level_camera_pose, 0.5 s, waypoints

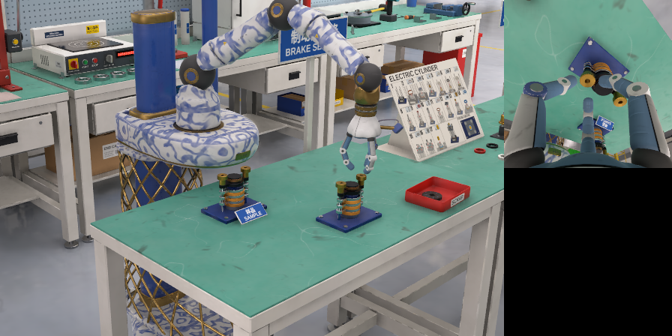R 311 698 1888, -1 100 0, -64 0 -77, 39, tips 0 -28 146, 24 14 146, -24 14 146. Base. Camera 848, 0 35 94, 100 -1 0
R578675722499600500436500423039t500500500i500500500m500500500 B500500500

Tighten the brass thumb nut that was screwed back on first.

R570671716499600500518500402040t500501500i500501500
